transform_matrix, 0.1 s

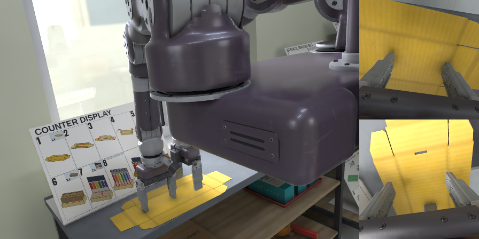R 483 -65 33, 0 1 -100, -100 2 0, 94. L 473 56 18, 0 0 -100, 2 100 0, 88. Base. Camera -239 431 502, 79 -54 -29, -59 -80 -11
right matrix: -0.025 -1.000 0.002 0.483 -1.000 0.025 0.006 -0.065 -0.006 -0.002 -1.000 0.033; gripper: 0.094
left matrix: -1.000 0.017 0.004 0.473 0.017 1.000 0.001 0.056 -0.004 0.001 -1.000 0.018; gripper: 0.088
base: 0.000 0.000 0.000

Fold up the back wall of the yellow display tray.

right matrix: -0.025 -1.000 -0.012 0.512 -1.000 0.025 0.002 -0.066 -0.002 0.012 -1.000 0.023
left matrix: -1.000 0.017 0.002 0.461 0.017 1.000 0.002 0.056 -0.002 0.002 -1.000 0.016
